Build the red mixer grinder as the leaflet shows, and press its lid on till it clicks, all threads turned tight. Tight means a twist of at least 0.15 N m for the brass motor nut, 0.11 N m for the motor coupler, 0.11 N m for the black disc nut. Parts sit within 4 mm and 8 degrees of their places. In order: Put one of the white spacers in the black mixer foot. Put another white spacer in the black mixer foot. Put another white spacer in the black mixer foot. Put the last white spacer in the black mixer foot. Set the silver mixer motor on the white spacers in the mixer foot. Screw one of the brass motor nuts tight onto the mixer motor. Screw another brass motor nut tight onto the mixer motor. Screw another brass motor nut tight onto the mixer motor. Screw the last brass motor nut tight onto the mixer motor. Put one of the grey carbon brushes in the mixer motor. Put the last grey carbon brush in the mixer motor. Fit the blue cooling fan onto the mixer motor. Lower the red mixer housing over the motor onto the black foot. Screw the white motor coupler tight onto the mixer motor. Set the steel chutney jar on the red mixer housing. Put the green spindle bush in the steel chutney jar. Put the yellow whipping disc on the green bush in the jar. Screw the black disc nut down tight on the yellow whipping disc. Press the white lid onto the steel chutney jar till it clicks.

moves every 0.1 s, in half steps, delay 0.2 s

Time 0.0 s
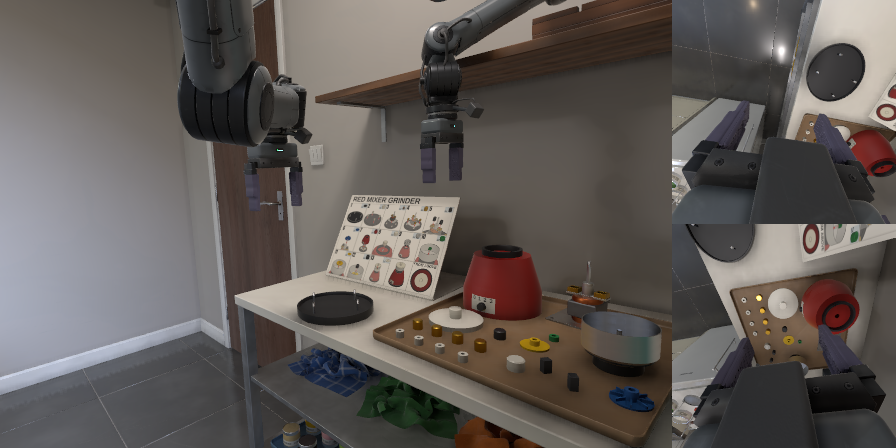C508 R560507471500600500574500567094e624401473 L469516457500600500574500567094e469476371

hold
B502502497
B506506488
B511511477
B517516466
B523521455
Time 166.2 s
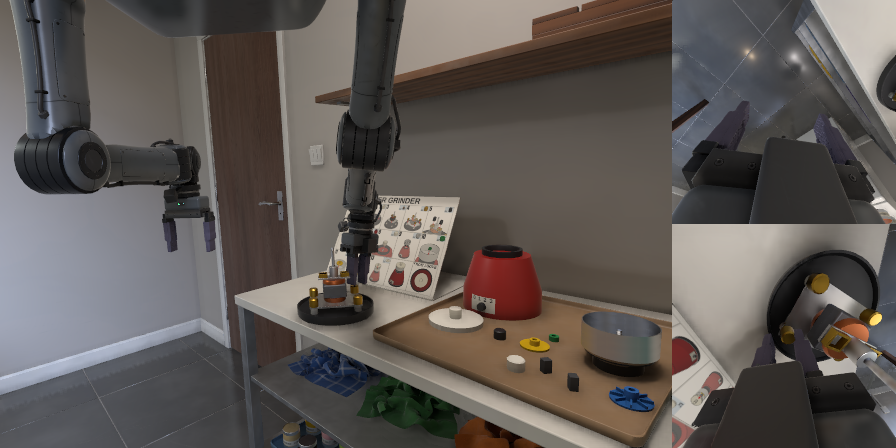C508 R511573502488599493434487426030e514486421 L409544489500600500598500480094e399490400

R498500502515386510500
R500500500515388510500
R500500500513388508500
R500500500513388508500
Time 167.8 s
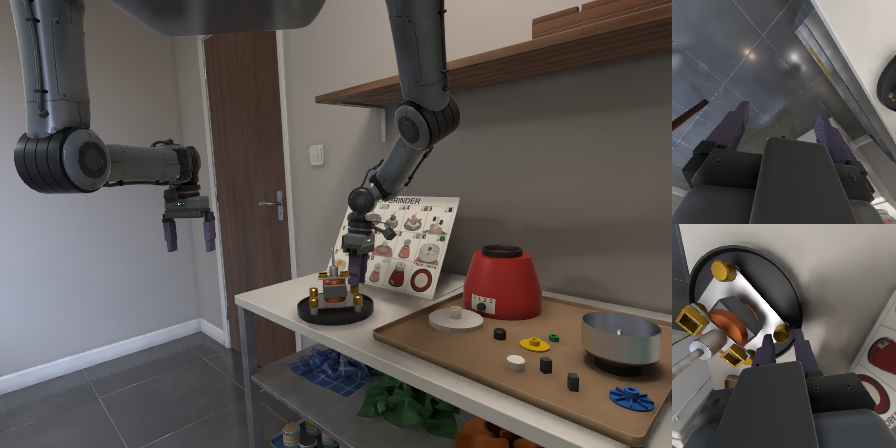C508 R511573502488599493536511593030e545476440 L409544489500600500598500480094e399489400

R500500500513386508500
R500498500515386508500
R500500500515386508500
R500500500513386508500
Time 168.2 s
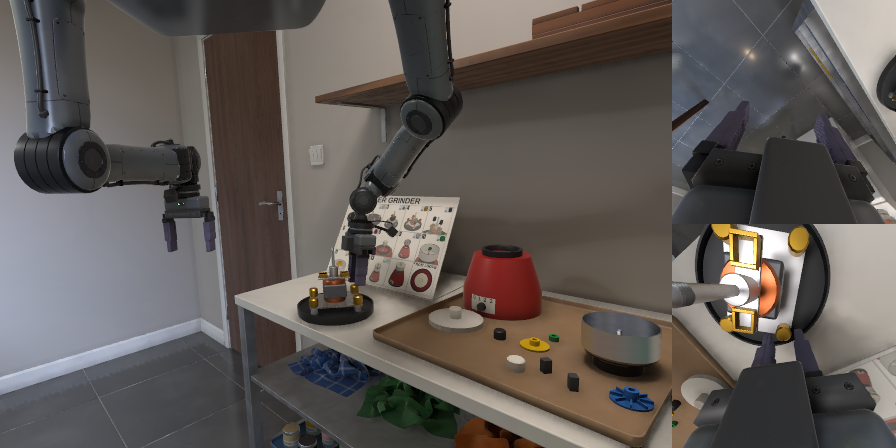C508 R511573502488599493452500588030e548471446 L409544490500600500598500480094e399489400

R498498502513386508500
R500500500513388508500
R502500498513388508500
R500500500513386508500
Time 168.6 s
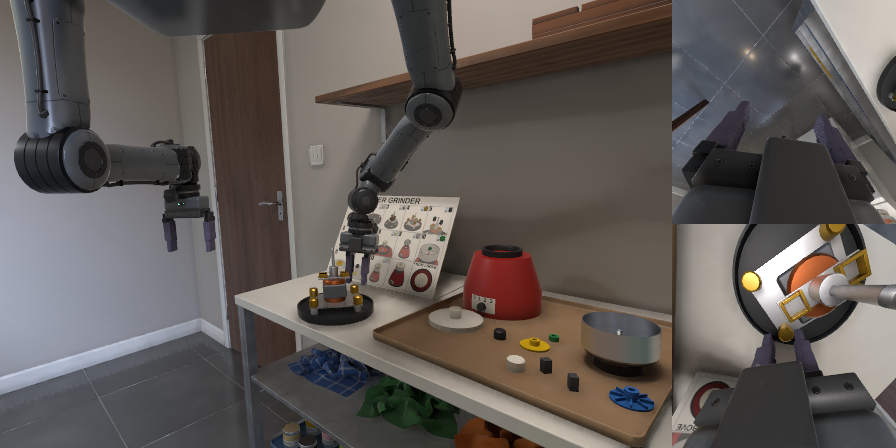C508 R511573502488599493401489509030e551464452 L409544490500600500598500480094e399489400

R500500502513386508500
R498500502515386510500
R498498500515386508500
R495500495513386508500
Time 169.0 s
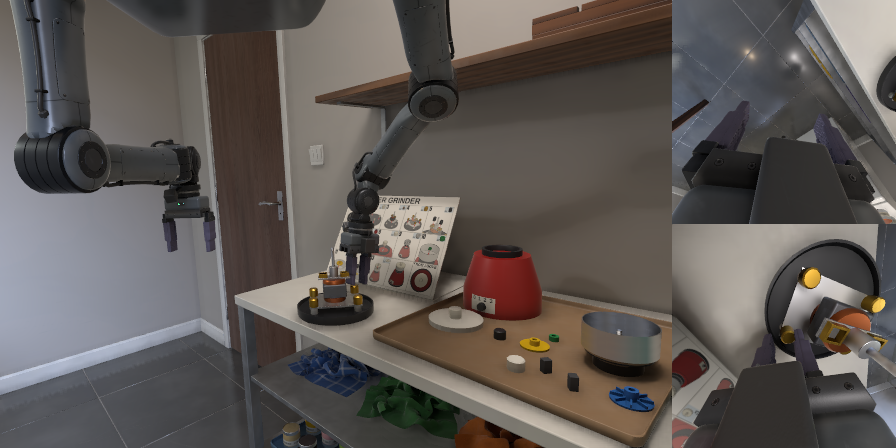C508 R511573502488599493423487438030e552461456 L409544490500600500598500480094e399489400

R491500495511394507500e498484516
R492500497507434505500
hold
hold
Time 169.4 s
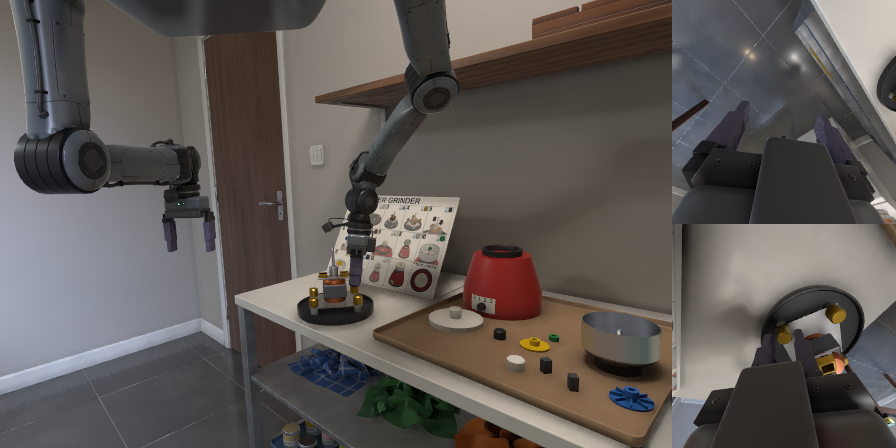C508 R510573501488599493495492400030e552456461 L409544489500600500598500480094e399490400

hold
R498510500500500500500
R498520500500500500488
R498516498
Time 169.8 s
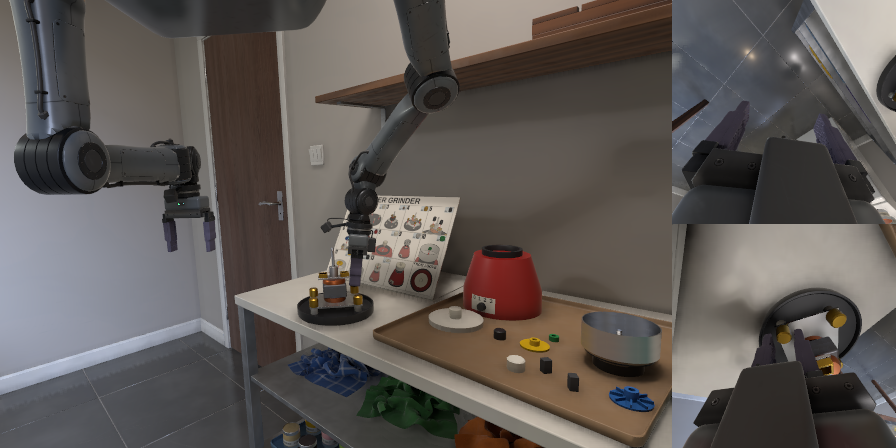C508 R510573501488599493496493400030e552456461 L409544489500600500598500480094e399490400

hold
hold
hold
hold
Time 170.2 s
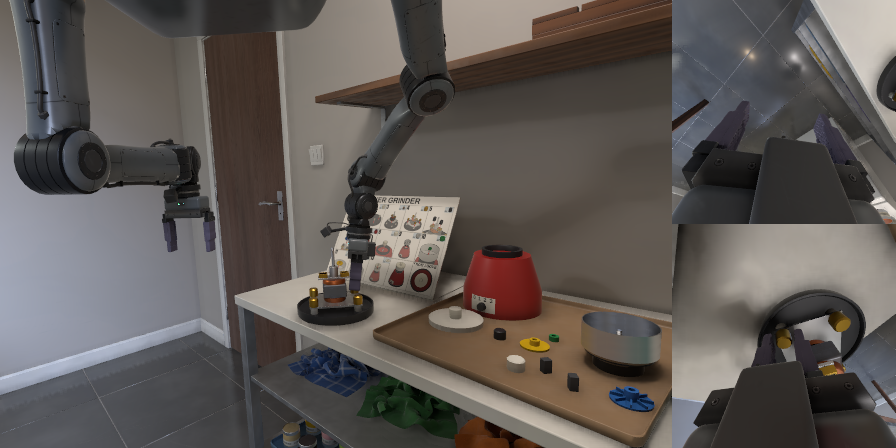C508 R510576501488599493496493400030e550457460 L409544490500600500598500480094e399490400

hold
hold
R500500500500508500500
R500500500494546497500
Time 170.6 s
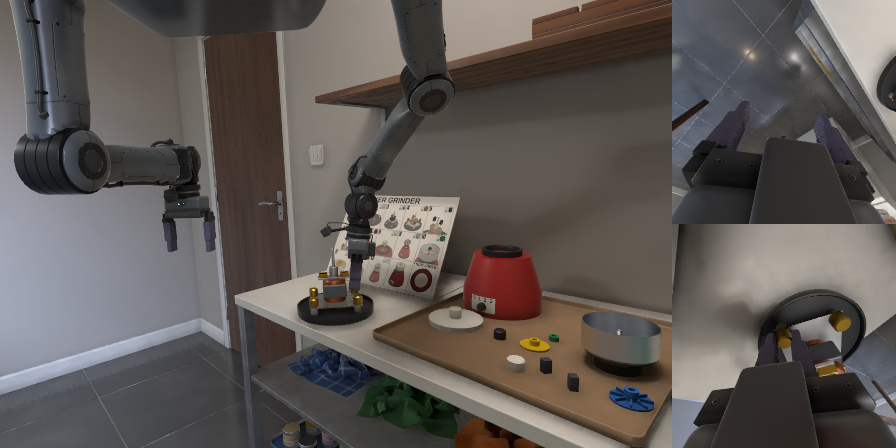C508 R509576501488599493496493400022e550457460 L409544490500600500598500480094e399490400

R500500500489586495494
R500500500487606492500
R500500500485610492500
R500500500485608494500
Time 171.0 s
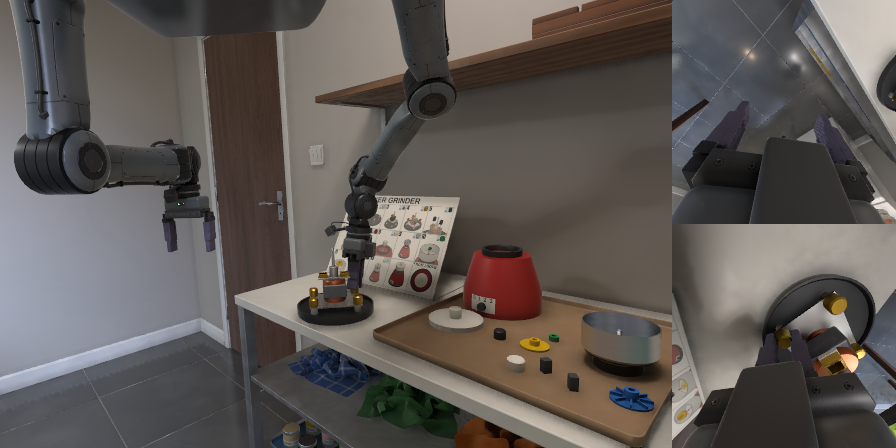C508 R509576501488599494453489412022e550459458 L409544489500600500598500480094e399490400

R498502500487608494500
R498502500487610494500
R498502500487610494500
R500502500487608494500
